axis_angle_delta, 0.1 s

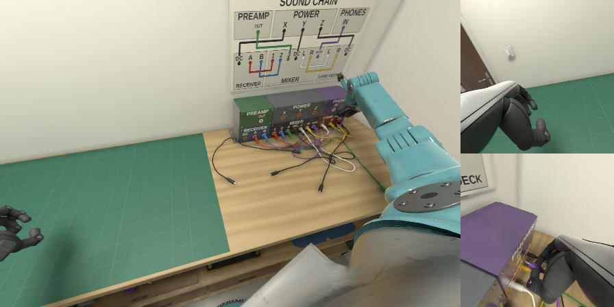R 434 -796 92, 45 -1 -89, -37 -91 -18, 1, tips 18 35 106, 19 56 108, 6 46 61. L 525 242 119, 38 -28 -88, -90 -32 -29, 12, tips 17 -28 107, 17 -66 108, 6 -44 74. Base. Head -33 45. Camera 150 -44 510, 59 -39 -71, -55 -84 0

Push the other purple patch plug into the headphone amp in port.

right position: 0.6 -0.2 0.0; rotation: -0.55 -0.34 0.77 0.1; gripper: 0.0; thumb: 0.1 1.3 -0.7; index: 0.3 -1.3 -0.8; middle: 0.0 0.0 0.0
left position: 0.0 0.0 0.0; gripper: 1.2; thumb: -0.1 0.0 0.0; index: 0.0 0.0 0.0; middle: 0.0 0.0 0.0
base: 0.0 0.0 0.0
head: -0.1 0.0
